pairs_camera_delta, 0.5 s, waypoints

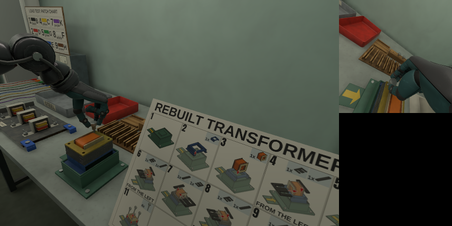R -230 26 516, -8 91 41, 67 -26 70, 14, tips 15 32 122, 23 61 123, 6 61 123, -8 29 64, -17 31 56. Base. Camera 402, 8 -90 -42

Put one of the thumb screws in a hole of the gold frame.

position x=+0 y=+6 z=+2 grip=+3 thumb thumb_x=+0 thumb_y=-2 thumb_z=-1 index index_x=+0 index_y=+2 index_z=+0 middle middle_x=+0 middle_y=+2 middle_z=+0 ring ring_x=+0 ring_y=+0 ring_z=-1 little little_x=+1 little_y=+0 little_z=+2 | base forward=+0 left=+0 turn_left=+0.0
